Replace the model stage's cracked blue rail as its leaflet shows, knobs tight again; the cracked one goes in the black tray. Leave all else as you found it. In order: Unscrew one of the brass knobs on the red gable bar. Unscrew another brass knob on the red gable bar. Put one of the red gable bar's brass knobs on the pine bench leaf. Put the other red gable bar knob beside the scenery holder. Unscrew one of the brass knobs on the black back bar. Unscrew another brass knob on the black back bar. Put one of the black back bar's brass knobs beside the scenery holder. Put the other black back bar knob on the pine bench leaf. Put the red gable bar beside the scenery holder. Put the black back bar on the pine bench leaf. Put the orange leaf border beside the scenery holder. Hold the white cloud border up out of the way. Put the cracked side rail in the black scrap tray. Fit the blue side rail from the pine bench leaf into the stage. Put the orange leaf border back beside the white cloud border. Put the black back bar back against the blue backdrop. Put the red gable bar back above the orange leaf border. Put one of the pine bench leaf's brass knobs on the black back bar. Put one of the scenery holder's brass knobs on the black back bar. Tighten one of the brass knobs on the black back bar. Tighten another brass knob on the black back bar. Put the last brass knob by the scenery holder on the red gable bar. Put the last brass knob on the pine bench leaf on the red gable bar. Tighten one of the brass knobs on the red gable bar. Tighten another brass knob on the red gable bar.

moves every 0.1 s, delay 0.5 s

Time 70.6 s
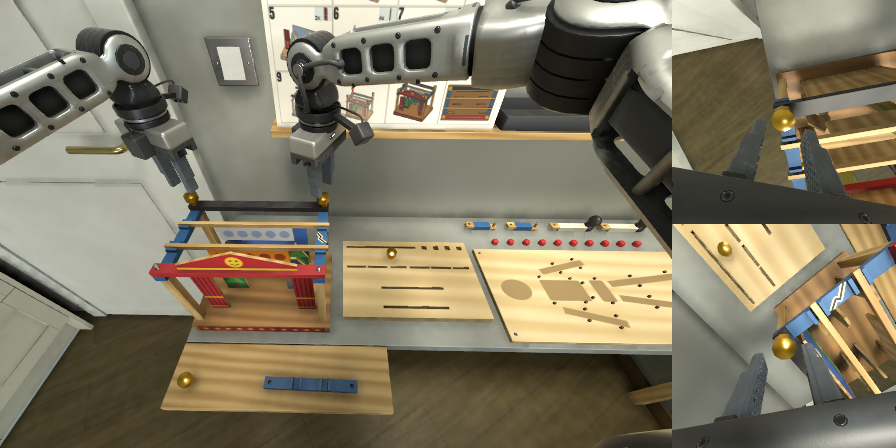C547 R493582349500600500455500411036e553514311 L426582350501600499590499457036e399537284 E493547

R500518499 L500518500
R500521499 L500521500
R500517500 L500518500
R500510500 L500511500
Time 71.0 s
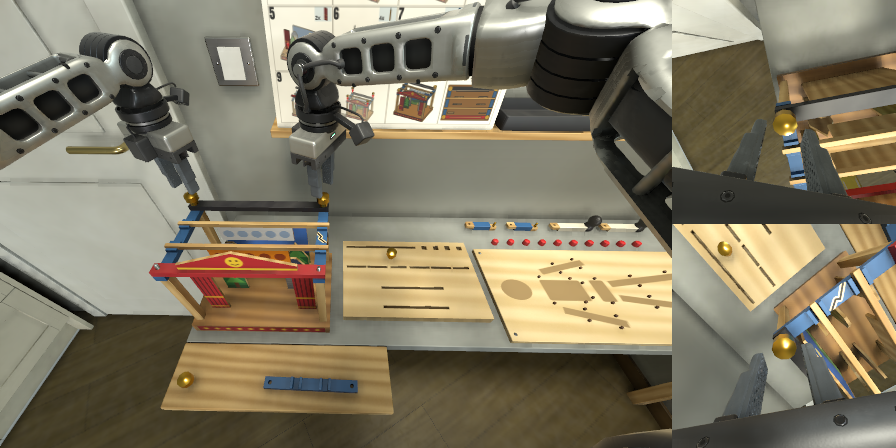C547 R493582349500600500455500411036e553514312 L425583350500600500590500457036e399537284 E493547

R500504500501496501480 L500504500501496500480
R500502500501477501500 L501501500501477500500
R500500500500456500500 L500500500500456500500
R500500500500447500500 L499500501500447500500e501500501
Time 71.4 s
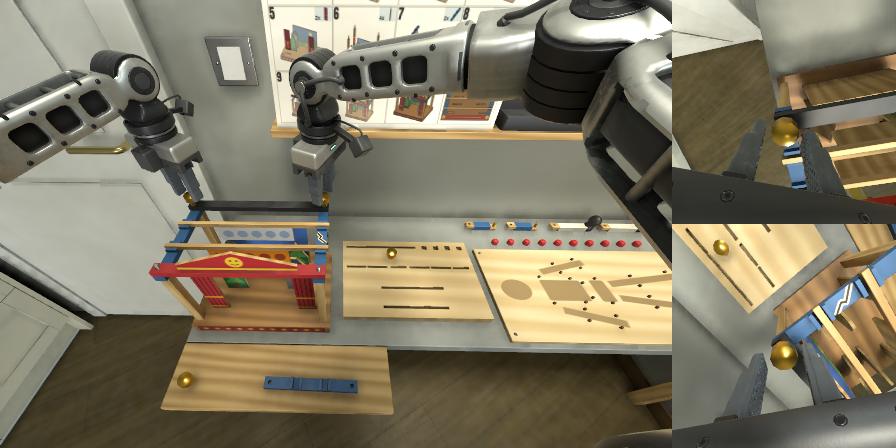C547 R493589349500600499455500411036e552518312 L425590350500600499590500457036e399541284 E493547

R500500500500446500500 L500500500500445500500
R500500500500445500500 L499500500500445500500
R500500500500445500500 L500500500500445500500
R500500500500445500500e500501500 L500500500500445500500
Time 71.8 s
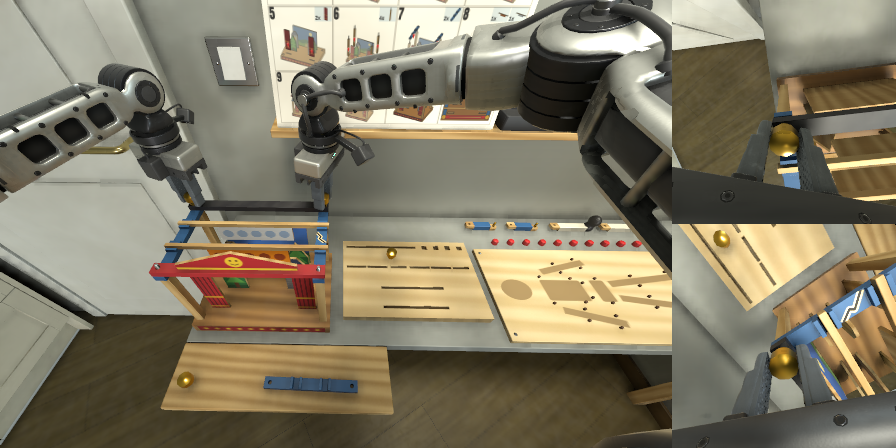C547 R493591349500600500478500402025e553520313 L425592350500600500598500480026e399543284 E493547

R500500500500445500500 L500500500500445500500e500501500
R500500500500445500500 L500500500500445500500
R500500500500445500500 L499500500500445500500
R500500500500445500500 L500500500500445501500
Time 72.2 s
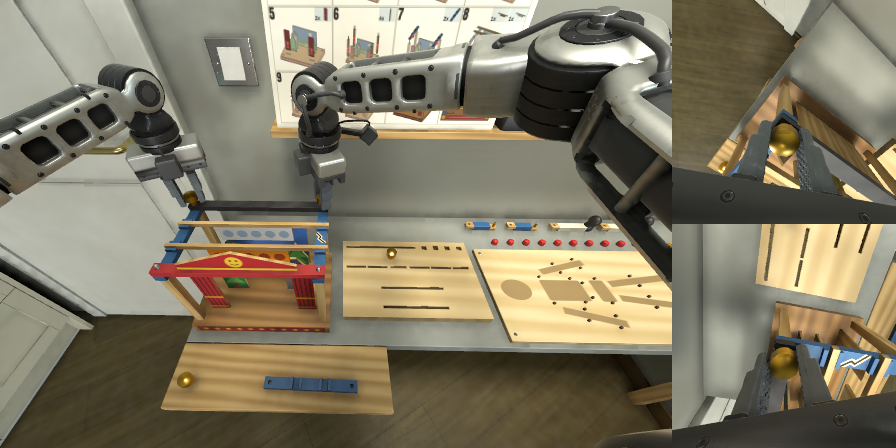C547 R493591349500600500557500418025e554522313 L425592350500600500581500559026e399544283 E493547

R500500500500452500514 L500500500500453501514
R500500500500488500506 L499500500500491500506e499498500
R500500500500527500500 L500500500500532500500
R500500500500544500500 L500500500500550500500
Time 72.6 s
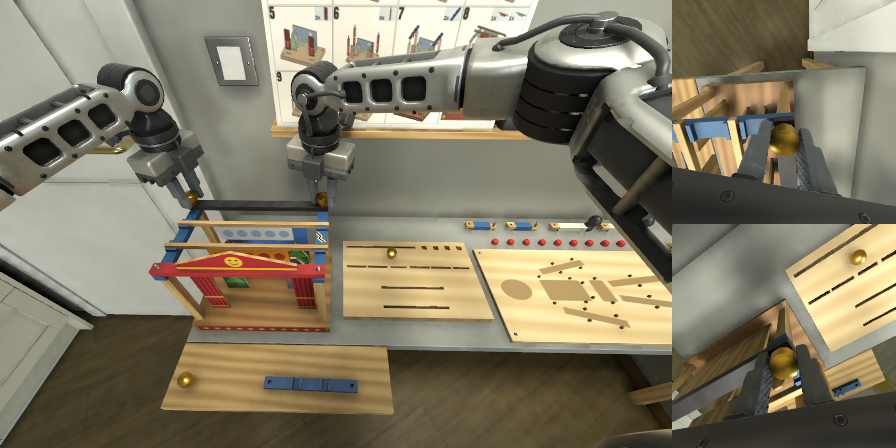C547 R493591349500600500599500487025e554523313 L425591350500600500511500599026e399545283 E493547

R500500500500546500500 L501500500500553500500
R500500500500546500500e499493499 L500500500500553500500
R499500500500547500500 L500500500500553500500
R499500500500547500500 L500500500500553500500e498494499
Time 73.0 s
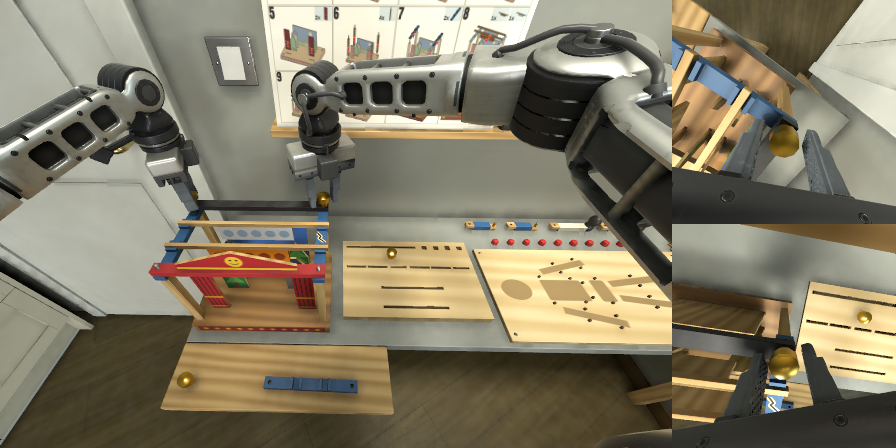C547 R493591349500600500597500525031e554524313 L425591350500600500475500597031e399545283 E493547

R500500500500546500500 L500500500500554500500
R501500500500546500500 L500499500500554500500
R500500500500547500500 L500500500500553500500
R500500500500547500500 L500500500500553500500
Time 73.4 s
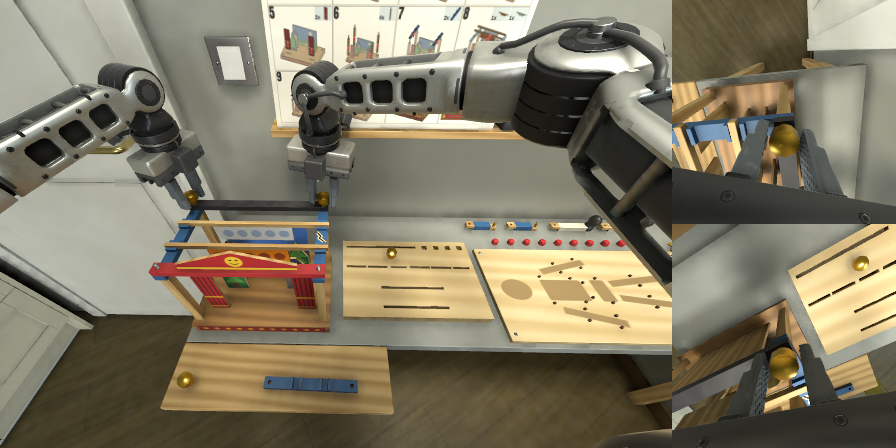C547 R493591349500600500590500457031e554522313 L425591350500600500552500585032e399544283 E493547

R500500500500546500500 L500500500500553500500
R500500500500546500500 L500500500500553500500e498494499
R500500500500540500487 L500500500500546500487
R500500500500505500500 L500500500500509500500
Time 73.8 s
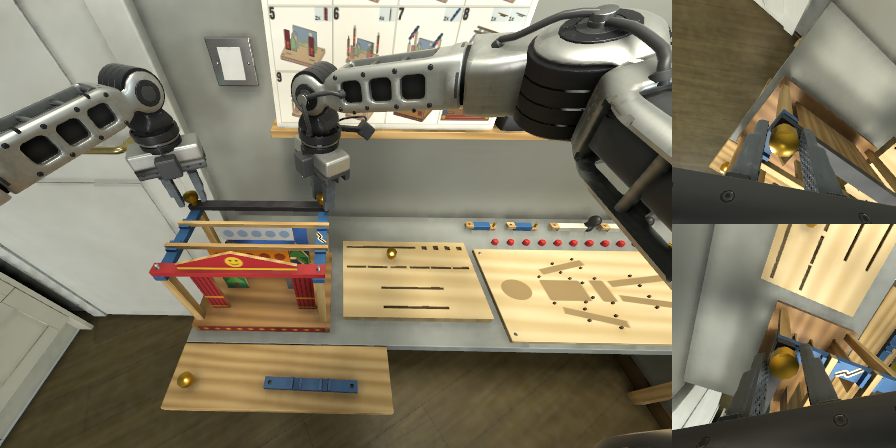C547 R493591349500600500540500409031e553520313 L425591350500600500598500520032e399542283 E493547

R500500500500467500500 L500500500500468500500
R500500500500450500500 L500500500500450500500
R500500500500446500500e501502500 L500500500500447500500
R500500500500446500504 L500500500500446500500
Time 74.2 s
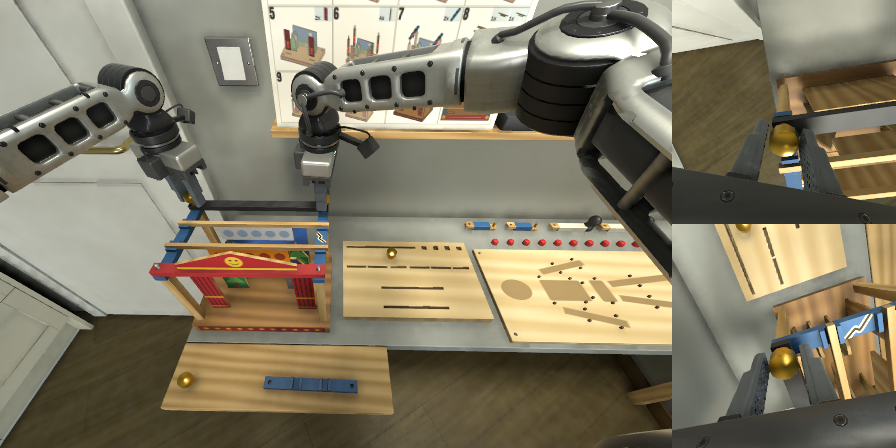C547 R493591349500600500472500404031e553519313 L425591350500600500583500445032e398541283 E493547

R500500500500447500500 L500500500500446500504e500500500
R500500500500447500500 L500500500500447500500
R500500500500447500500 L500500500500447500500
R500500500500447501500 L500500500500447500500
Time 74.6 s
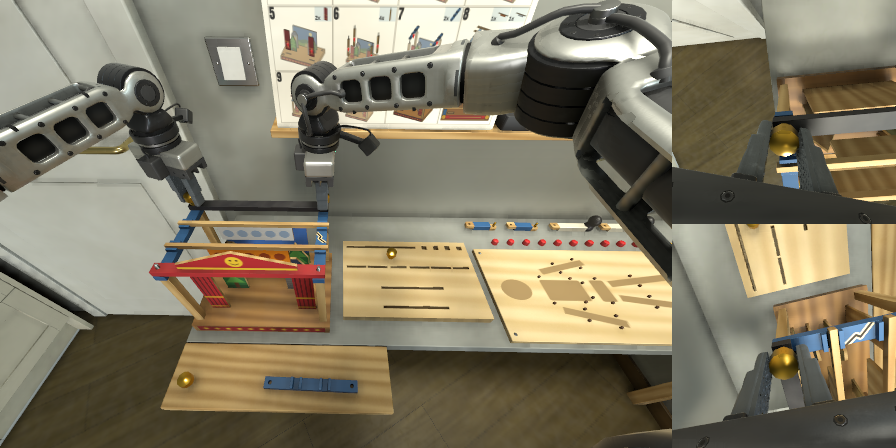C547 R493591349500600500518500402026e553520313 L425591350500600500599500485026e399542283 E493547

R500500500500446501500 L499500500500447500500
R500500500500446500500 L500500500500447500500e501502501
R499500500500447500500 L500500500500446501500
R499500500500447500500 L500500500500446501500
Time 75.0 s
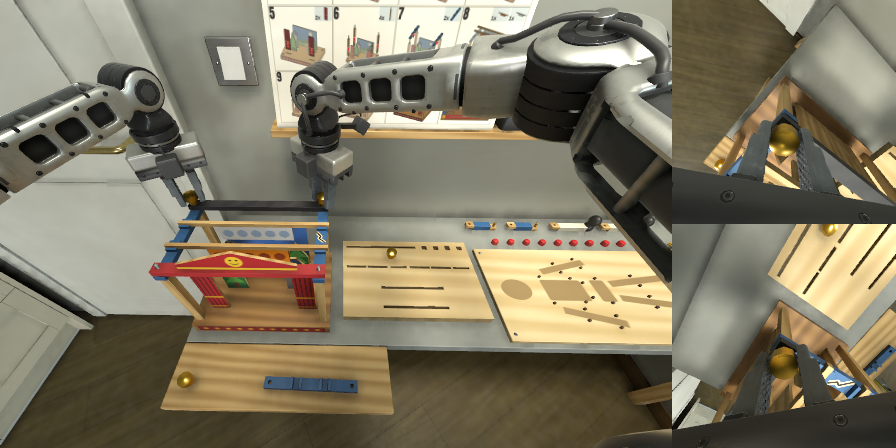C547 R493591349500600500584500446026e554522313 L425591350500600500579500562026e399543283 E493547

R500500500500450501500 L500500500500450500500
R500500500500469501500 L499500500500469500500
R499500500500489500500
R499500500e499495499
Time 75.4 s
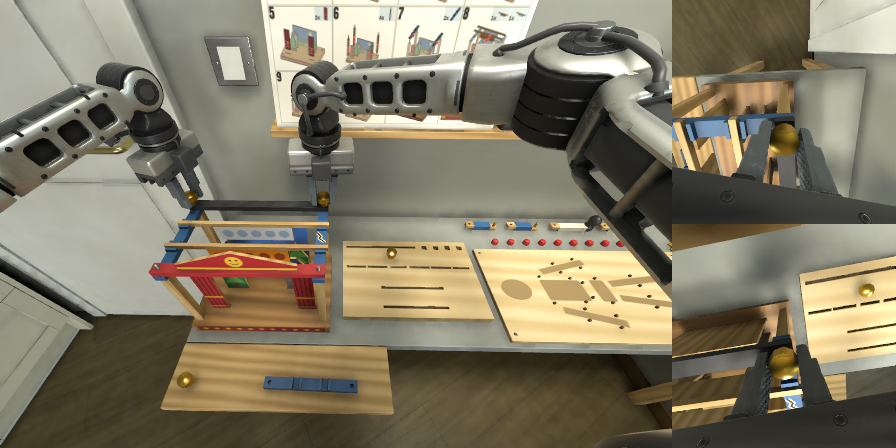C547 R493591349500600500597500524026e554524313 L425591350500600500510500600026e399545283 E493547

Re499497500
hold
hold
R500500500500523501514 L500500500500522500515
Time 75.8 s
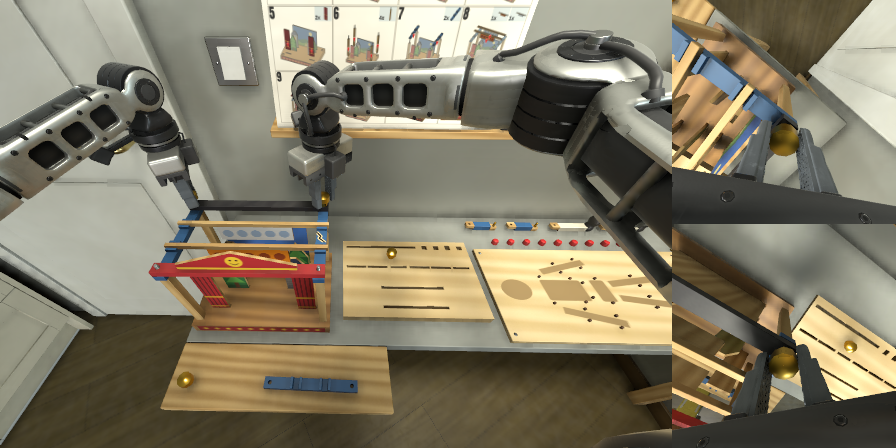C547 R493591349500600500568500573026e555525313 L425591350500600500453500588026e400546283 E493547

R500500500500545501506 L500500500500545500506e498494500
R500500500500553500500 L500500500500553500500
R500500500500553500500 L500500500500553501500
R500500500500553500500 L500500500500553500500
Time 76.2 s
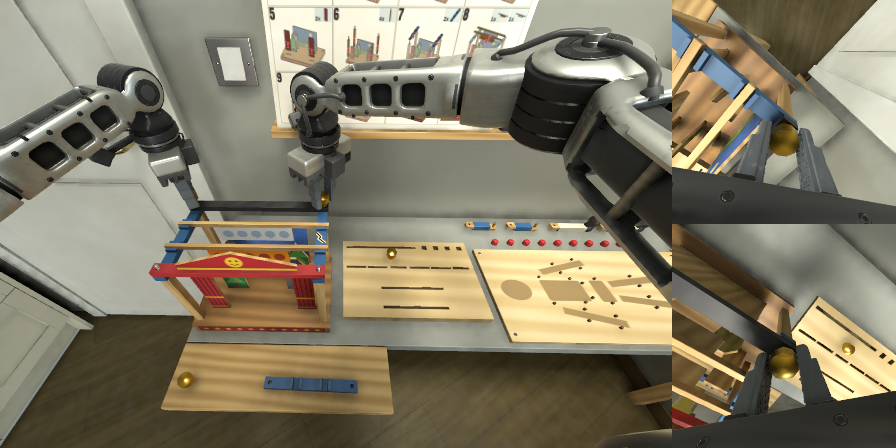C547 R493591349500600500568500573026e554525313 L425591350500600500453500589026e400546283 E493547

R500500500500553500500e499494499 L500500500500553500500
R500500500500553500500 L500500500500553500500
R500500500500553500500 L500500500500553500500e498493500
R500500500500554501500 L500500500500553500500
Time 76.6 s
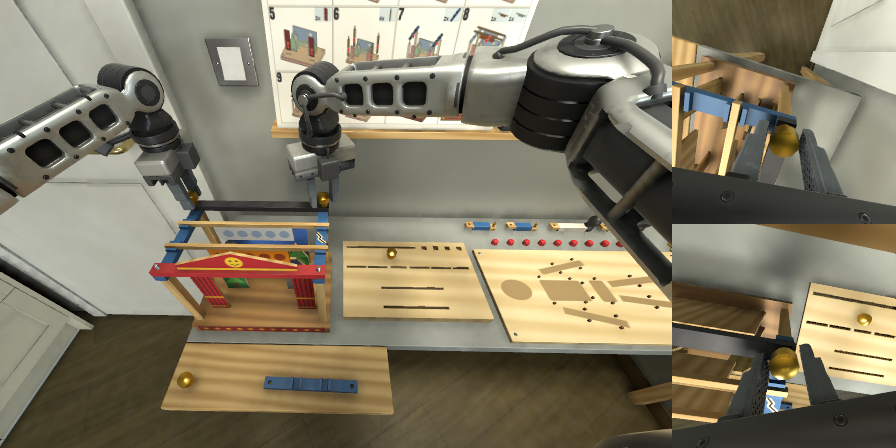C547 R493591349500600500598500518032e554524313 L425591350500600500515500599032e399544284 E493547

R500500500500554500500 L500500500500553500500
R501500500500553500500 L500500500500554500500
R500500500500553500500e498493499 L500500500500554500500
R500499500500553500500 L500500500500553500500
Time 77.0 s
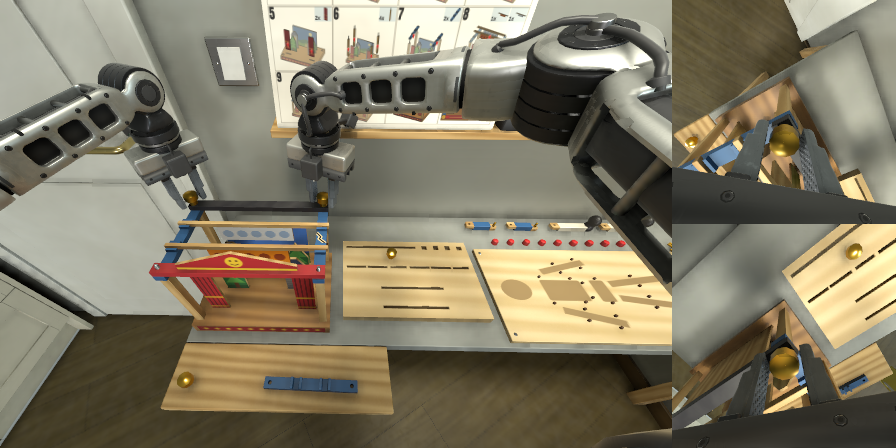C547 R493591349500600500581500442032e554522313 L426591350500600500582500558032e399543284 E493547

R500500500500546500487 L500500500500545500487
R500500500500508500500 L500500500500508500500
R500500500500468500500 L500500500500469500500
R500500500500450500500 L500500500500450500500e500498501
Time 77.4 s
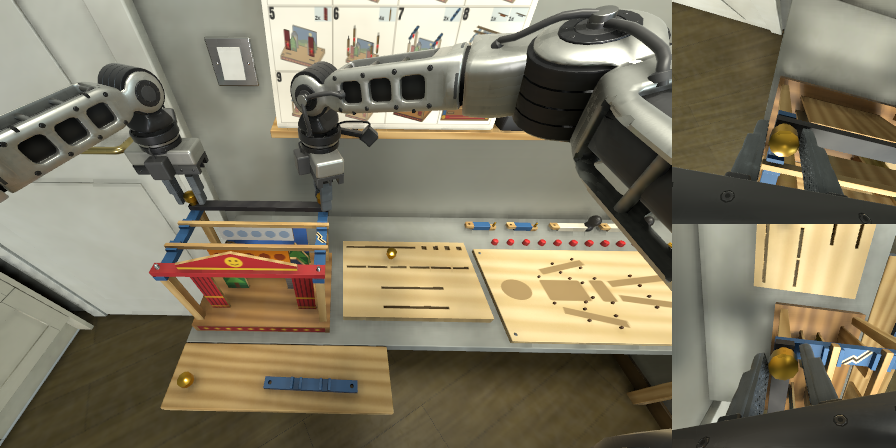C547 R493591349500600500513500401032e553520313 L425591350500600500598500480032e398542283 E493547

R500500500500447500500 L500500500500446500500
R500500500500447500500 L500500500500447500500
R500500500500447500504 L500500500500447500504
R500500500500446500500e501501500 L500500500500446500500
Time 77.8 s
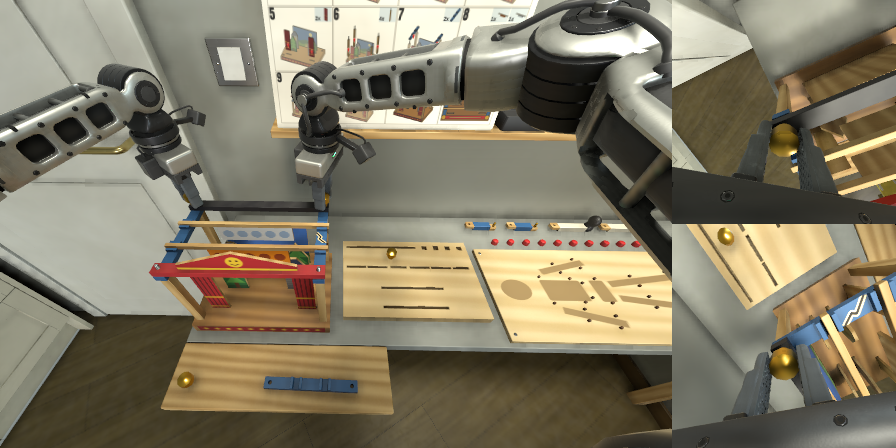C547 R493591349500600500479500402026e553520313 L425592350500600500586500449026e398542283 E493547

R500500500500446500500 L500500500500446500500
R500500500500447500500 L500500500500447500500
R500500500500447500500 L500500500500447500500
R500500500500447500500 L500500500500447500500e500501500
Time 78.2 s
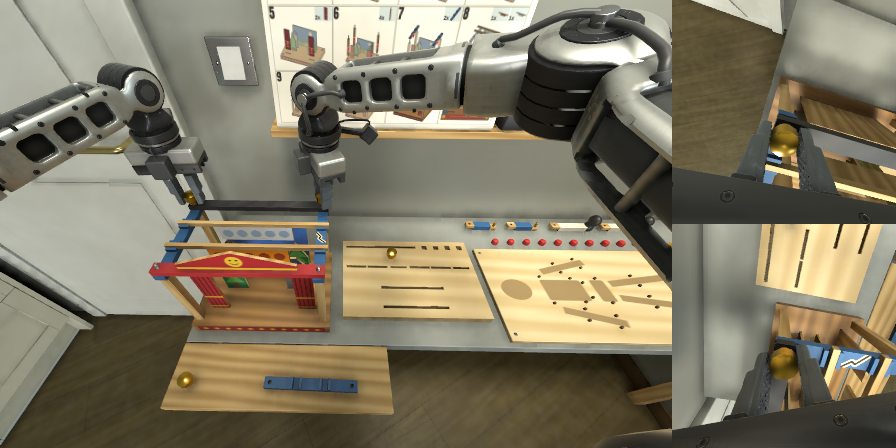C547 R493591349500600500556500417026e554522313 L425591350500600500597500526026e399542283 E493547

R500500500500447500500 L499500500500447500500
R499500500500447500500 L499500500500447500500
R499500500500454500515 L500500500500454501514
R500500500500491500506 L500500500500491501506
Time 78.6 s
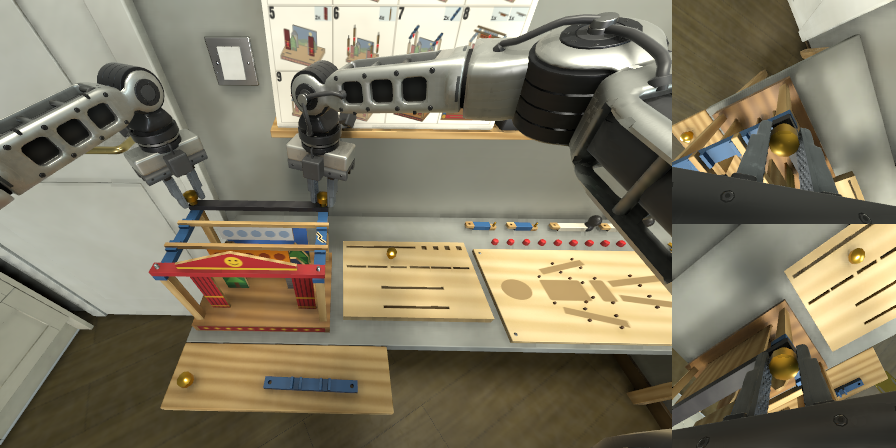C547 R493591349500600500599500483026e554523313 L426591350500600500548500588026e399544283 E493547

R500500500500531500500e498495500 L500500500500532500500
R500500500500550500500 L500500500500550500500
R500500500500554500500 L500499500500553500500
R500500500500553500500 L500500500500553500500e498494500
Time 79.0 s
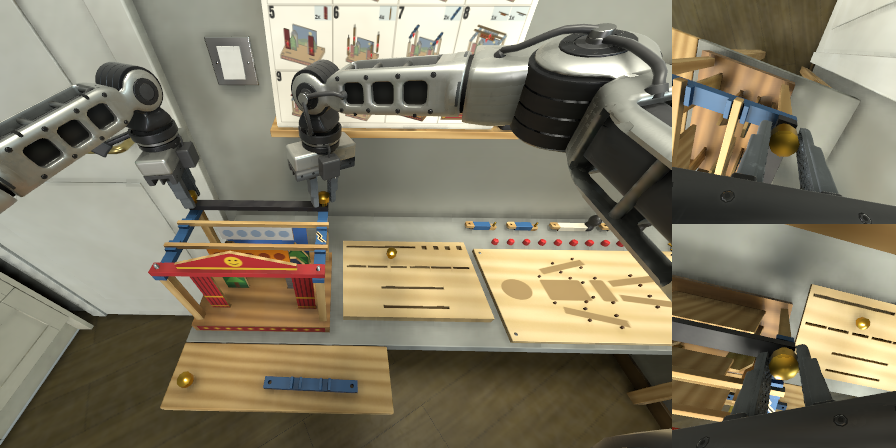C547 R493591349500600500581500559026e555525313 L425591350501600500471500596027e400545283 E493547

R500499500500553500500 L500500500500553500500
R500500500500553500500 L500500500500554500500
R500500500500553500500 L500500500500554500500
R500500500500554501500e500493499 L500500501500553500500
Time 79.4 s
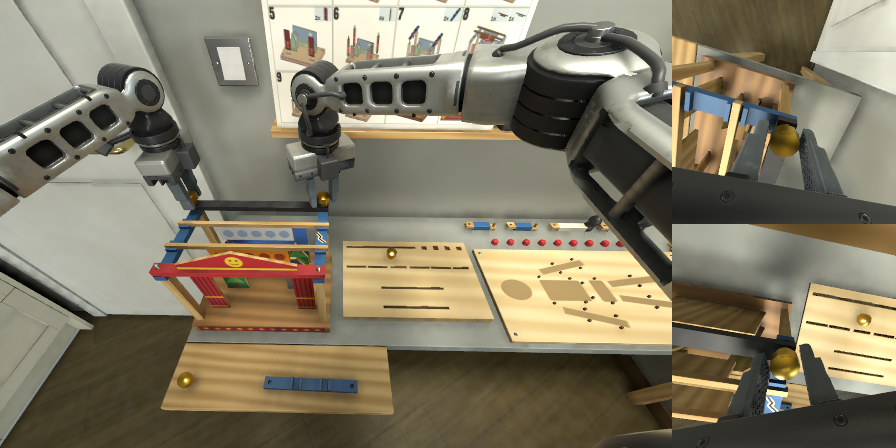C547 R493591349500600500598500518032e554523313 L425591350500600500515500599032e400545284 E493547

R500500500500554501500 L500500500500553500500
R500500500500553500500 L500500500500553500500e498495499
R500500500500553500500 L500500500500553500500
R500500500500553500500 L500499500500553500500
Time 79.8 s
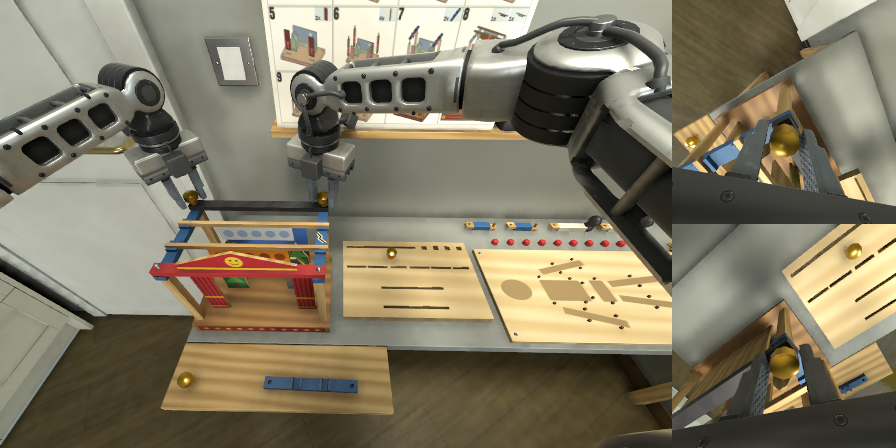C547 R493591349500600500581500442032e554522313 L425591350500600500582500557032e399543283 E493547

R500500500500546500487 L500500500500546500487
R500500500500508500500 L500500500500509500500
R500500500500468500500 L500500500500468500500e500500500
R500500500500450500500 L500500500500450500500
